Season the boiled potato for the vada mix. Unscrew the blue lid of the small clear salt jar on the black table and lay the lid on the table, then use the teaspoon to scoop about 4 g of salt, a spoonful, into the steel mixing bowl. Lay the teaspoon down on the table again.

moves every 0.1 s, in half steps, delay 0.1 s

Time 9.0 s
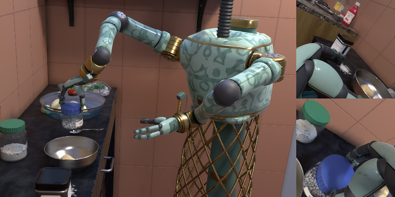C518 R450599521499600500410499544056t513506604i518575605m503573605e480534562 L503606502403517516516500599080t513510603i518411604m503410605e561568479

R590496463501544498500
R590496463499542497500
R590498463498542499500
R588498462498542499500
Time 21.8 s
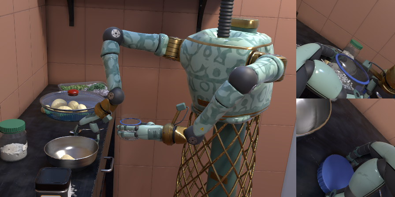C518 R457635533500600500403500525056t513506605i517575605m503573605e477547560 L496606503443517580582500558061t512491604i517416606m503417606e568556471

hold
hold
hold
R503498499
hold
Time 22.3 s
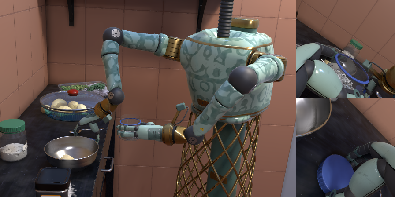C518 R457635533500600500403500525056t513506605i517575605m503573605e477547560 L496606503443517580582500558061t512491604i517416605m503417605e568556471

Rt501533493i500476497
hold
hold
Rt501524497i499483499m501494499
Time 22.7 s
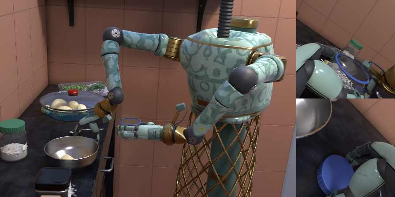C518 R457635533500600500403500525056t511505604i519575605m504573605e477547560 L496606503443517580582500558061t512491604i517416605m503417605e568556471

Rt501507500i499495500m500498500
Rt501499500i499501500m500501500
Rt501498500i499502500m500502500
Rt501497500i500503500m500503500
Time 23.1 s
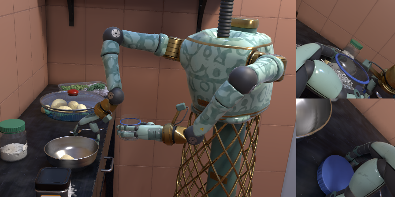C518 R457635533500600500403500525059t512503604i518577605m504574605e477547560 L496606503443517580582500558061t512491604i517416605m503417605e568556471

Rt500496500i500504500m500504500
Rt501488499i500509500m500512500
Rt501490500m500510500
Rt501495500
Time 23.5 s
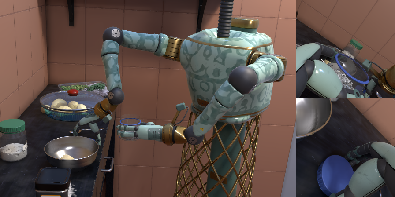C518 R457635533500600500403500525077t512494604i518585605m504583606e477547560 L496606503443517580582500558061t512491604i517416605m503417605e568556471

Ri499500500
hold
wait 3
R502470504499502502500t500505500i500496500m500496500e499486513
R503442507501506503500t500513500i500489500m500489500e501468522
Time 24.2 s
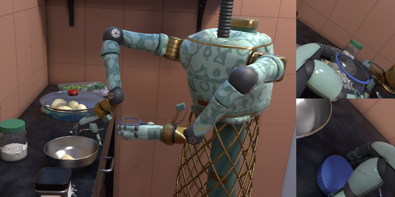C518 R457635533500600500403500525081t513492604i517586605m504586606e477547560 L496606503443517580582500558061t512491604i517416605m503417605e568556471

R503452518502514508500t500512500i500489500m500489500
R503474530502522513500t500511500i500490500m500489500
R503490537502528515500t500512500i500489500m500488500 Lt504465491i500515502m500517499
R501498540504532516500t500513500i500489500m500488500
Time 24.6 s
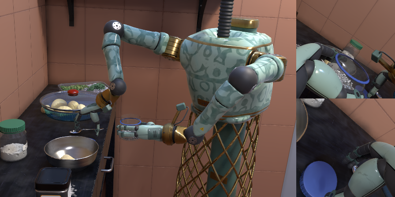C518 R457626537494600501407494535056t513506605i517574606m504574606e477542564 L496606503443517580582500558061t512491604i517416605m503417605e568556471

R501500540506532518500t500511500i500489500m500488500
R503500542506532518500t500510500i500487500m500487500
R503500542503532518500t500508500i500493500m500494500
R502500543503532518500t500504500i500494500m500495500
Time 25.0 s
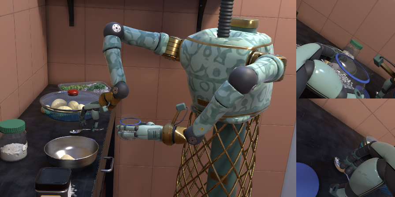C518 R456626546482598507419482556027t513519605i517559606m504559606e477544562 L496606503443517580582500558061t513491604i518416605m503417605e568556471

R500500542506532518500t500500499i500497499m500498499
R501500540506532518500t500506498i500494498m500496498
R502500539503532518500t500502500i501500500m500499500
R502498536503530518500t500505499i500497499m500498500
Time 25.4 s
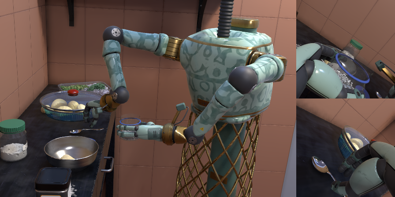C518 R456626555472595516439470573016t513524604i517552605m504554605e476547561 L496606503443517580582500558061t513491604i518416605m503417605e568556471

R502498524503518511500t501511497i500493498m500496499
R502500508501506503500t500499500i500502500m500501500
R503500502
hold
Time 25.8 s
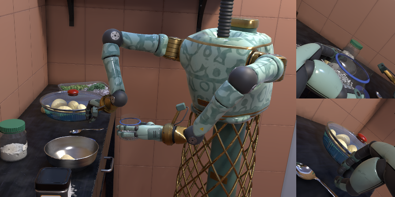C518 R455626561467592521453464580005t513532602i518548604m504551604e476549560 L496606503443517580582500558061t513491604i518416605m503417605e568556471

R504500500i500502501
R502510501500502500500
R499522502
R498528503t500499501
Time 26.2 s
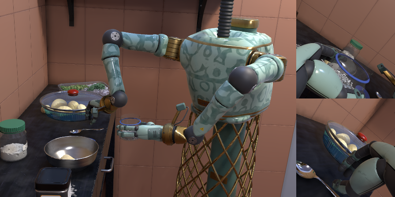C518 R455627561467592521453464581015t513526604i518554605m504554605e476550560 L496606503443517580582500558061t513491604i518416605m503417605e568556471

R499528502500502500500
R502522501
R502514501
R500508504500494500500
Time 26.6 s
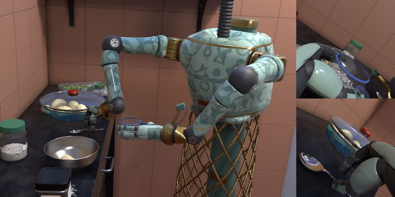C518 R454633561468592522454464581016t513525605i518554605m504554605e476554558 L496606503443517580582500558061t513491604i518416605m503417605e568556471

R498504511500488500500 Lt502465491m501517499
R497502512499484502500
R497502512499484502500
hold
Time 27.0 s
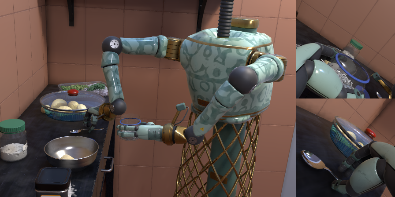C518 R453634562466592519448464578016t513525605i518554605m504554605e476555559 L496606503443517580582500558061t513491604i518416605m503417605e568556471

hold
Rt499500500
hold
R501502503t499504500i500495500m500496500
R501506503t500505500
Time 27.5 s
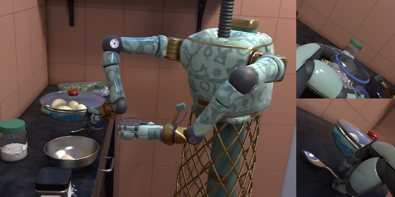C518 R453634563465592518445464576015t513526605i518553605m504554605e476555560 L496606503443517580582500558061t513491604i518416605m503417605e568556471

R501508503t500505500i500494500m500495500
R503506502t500504500i500494500m500495500
Rt499503500m500495500
R501504503t499498500i500497499m500499500
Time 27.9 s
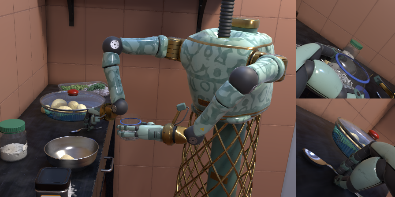C518 R453635563465592518445464576003t514533604i518548606m504548605e476555559 L496606503443517580582500558061t513491604i518416605m503417605e568556471

Rt499503499i499494498m500499499
Rt500508497i499491496m500498498
Rt500512496i499490496m500496498
hold
Rt500510496m500497499
hold
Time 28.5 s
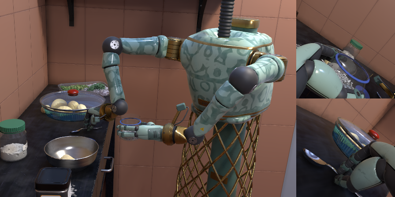C518 R453635563465592518445464576001t513534604i517547606m503547605e476555559 L496606503443517580582500558061t513491604i518416605m503417605e568556471

hold
R501504503 Lt501465491m501517499
R500504504
R499504506
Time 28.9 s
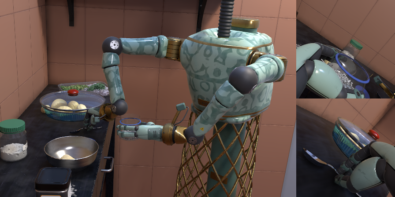C518 R453636563465592518445464576000t513534603i517547606m503547605e476556559 L496606503443517580582500558061t513491604i518416605m503417605e568556471

R499504506
R500502504
R501502503
hold
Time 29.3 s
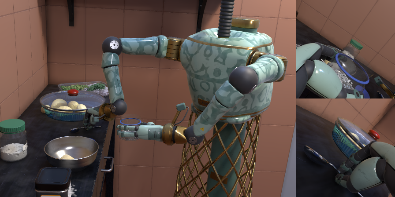C518 R452636564465592518445464576000t514535603i517547606m503546605e476556560 L496606503443517580582500558061t512491604i518416605m503417605e568556471

hold
R502492501
R502482501
R503474502t500505499 Lt504465491
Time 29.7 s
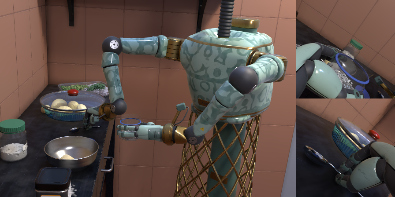C518 R452635564465592518445464576000t513536603i517547606m503547605e476555560 L496606503443517580582500558061t512491604i518416605m503417605e568556471

R504470500i500492497
R504480500
Rt501507497
hold
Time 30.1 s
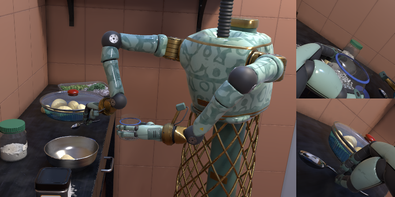C518 R452630564465592518445464576000t513534604i518546605m503547605e475551562 L496606503443517580582500558061t513491604i518416605m503417605e568556471

hold
Le510512492
Le531534479
Le546546474
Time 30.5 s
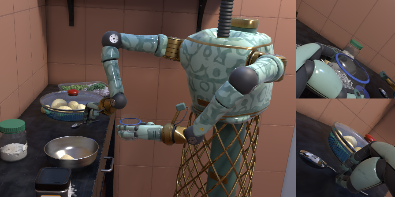C518 R452630564465592518445464576000t513535603i518546605m503547605e475551562 L496606503443517580582500558061t513491604i518416605m503417605e569557470

L504498500e545552480
Le543552486
Le542554493
Le539560500
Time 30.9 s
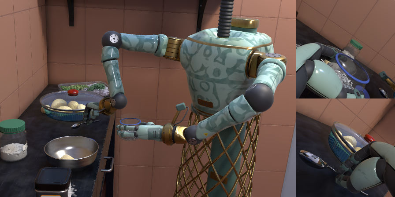C518 R452630564465592518445464576000t513535603i518546605m503547605e475551562 L496606503443517580582500558061t513491604i518416605m503417605e579567466

Rt501507498i499492497m500496498 Le534558506
Le531554511
Le526552515
L503496502e521550520
